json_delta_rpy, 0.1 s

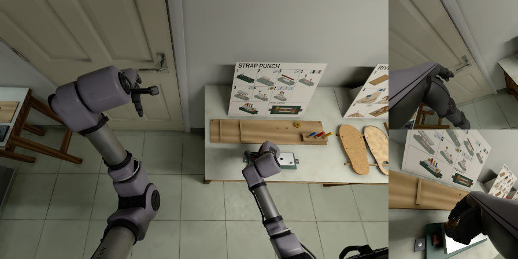R 340 -373 73, 1 0 -100, 63 -77 1, 19, tips 13 29 124, 22 61 125, 5 65 126, -12 43 55, -28 41 51. L 546 86 439, 0 1 -100, -100 1 0, 96, tips 15 12 123, 26 -105 124, 5 -106 125, -16 -106 122, -40 -102 103. Base. Camera 215 -13 918, 35 -9 -93, -24 -97 0

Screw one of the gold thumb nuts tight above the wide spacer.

{"right": {"rotation": {"roll": -0.1, "pitch": 0.1, "yaw": -2.3}, "grip": 0.04}}
